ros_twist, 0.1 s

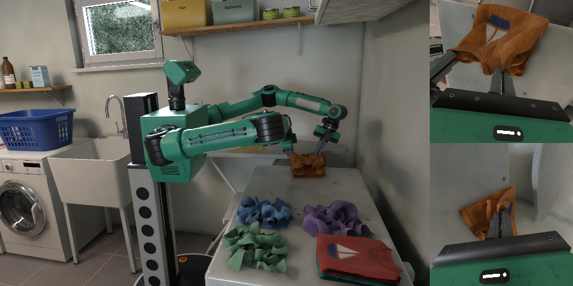R 540 201 111, 20 56 -81, -9 83 55, 3. L 666 205 110, -38 -2 -92, 93 0 -38, 4. Base. Camera 531 -1210 551, -24 93 -26, 97 24 -6

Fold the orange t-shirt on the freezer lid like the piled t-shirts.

right_twist: {linear: {x: -0.002, y: -0.086, z: -0.093}, angular: {x: 0.15, y: -0.01, z: 0.03}}
right_gripper: {position: 0.000}
left_twist: {linear: {x: 0.003, y: -0.084, z: -0.087}, angular: {x: 0.21, y: 0.01, z: 0.00}}
left_gripper: {position: 0.005}
cmd_vel: {linear: {x: 0.000, y: 0.000}, angular: {z: 0.00}}
